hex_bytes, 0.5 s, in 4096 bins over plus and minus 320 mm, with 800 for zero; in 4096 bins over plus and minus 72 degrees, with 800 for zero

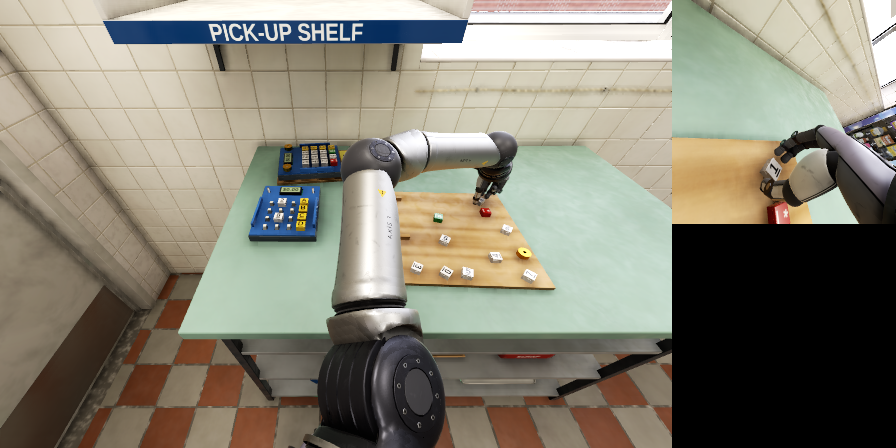R 380 435 539, 0 100 0, 77 0 63, 31, tips 13 18 104, 20 61 105, 6 61 105, -8 34 55. Base. Head -67 45. Camera 463, 0 70 71, 100 0 0

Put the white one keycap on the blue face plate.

800800800800800800BAC7FF8138008007DB8008007E1800800800800800800800800800
